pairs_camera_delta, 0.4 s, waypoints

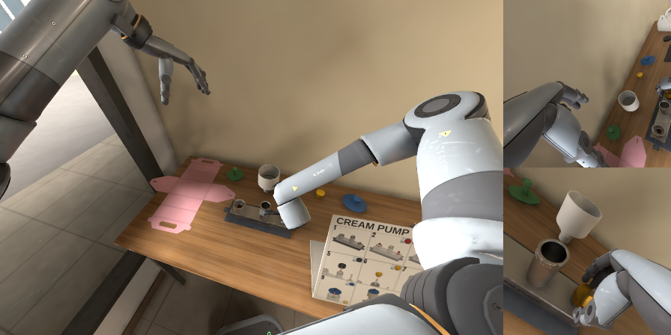R 133 195 681, 0 72 70, 29 -67 68, 43, tips 16 17 123, 26 77 124, 6 77 125, -13 40 67. L -180 -202 461, 1 73 69, -75 46 -48, 96, tips 17 13 122, 29 -106 123, 6 -107 125, -18 -107 121. Base. Camera 1505, 0 -73 -69

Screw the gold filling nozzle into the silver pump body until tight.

R: position x=+0 y=+0 z=+0 rotation rx=+0.0 ry=+0.3 rz=+0.3 grip=-12 thumb thumb_x=+1 thumb_y=+8 thumb_z=+0 index index_x=-1 index_y=-8 index_z=+0 middle middle_x=+0 middle_y=-9 middle_z=+0 ring ring_x=+0 ring_y=+0 ring_z=+0 | L: position x=-1 y=+0 z=+1 | base forward=+0 left=+0 turn_left=+0.0
